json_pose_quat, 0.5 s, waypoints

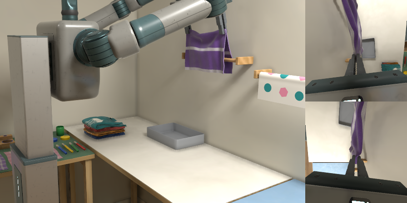R 738 -152 636, 30 1 -96, 96 0 30, 9. L 737 99 636, 29 0 -96, -96 1 -29, 5. Base. Camera -432 -1321 631, 54 82 -20, 83 -55 1
{"right": {"position": [0.738, -0.152, 0.636], "rotation": [0.103, 0.698, 0.701, 0.109], "gripper": 0.009}, "left": {"position": [0.737, 0.099, 0.636], "rotation": [0.105, -0.697, 0.701, -0.105], "gripper": 0.005}, "base": [0.000, 0.000, 0.000]}

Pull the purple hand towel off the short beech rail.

{"right": {"position": [0.678, -0.153, 0.696], "rotation": [0.132, 0.695, 0.695, 0.133], "gripper": 0.005}, "left": {"position": [0.676, 0.099, 0.696], "rotation": [0.134, -0.695, 0.694, -0.133], "gripper": 0.000}}
